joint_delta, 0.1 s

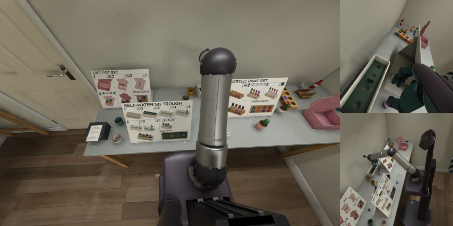R joints 3 45 -11 72 -36 56 107, 652 -216 1024, 17 -3 -99, -9 -100 2, 27, tips 15 26 124, 24 68 125, 6 69 125, -10 40 66, -21 39 60. Torso joints 716. Base. Camera 13 149 1589, 54 -4 -84, -6 -100 0

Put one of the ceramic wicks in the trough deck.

R441409484635495521561501t500500500i500500500m500500500r500500500l500500500 B500500500
